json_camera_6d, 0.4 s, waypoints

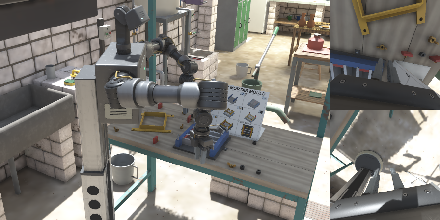R 155 214 1545, -1 90 44, 50 38 -78, 32. L 130 8 2188, -1 90 43, 49 -37 79, 14. Base. Camera 1933, 1 -90 -43
{"right": {"position": [0.155, 0.214, 1.545], "rotation": [0.868, -0.211, 0.450, 0.497, 0.381, -0.780], "gripper": 0.032}, "left": {"position": [0.130, 0.008, 2.188], "rotation": [-0.874, -0.215, 0.436, 0.486, -0.374, 0.790], "gripper": 0.014}, "base": [0.000, 0.000, 0.000]}

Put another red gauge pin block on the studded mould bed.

{"right": {"position": [0.155, 0.214, 1.544], "rotation": [0.868, -0.211, 0.449, 0.497, 0.380, -0.780], "gripper": 0.032}, "left": {"position": [0.059, -0.047, 2.312], "rotation": [-0.864, -0.223, 0.451, 0.503, -0.367, 0.782], "gripper": 0.014}, "base": [0.000, 0.000, 0.000]}
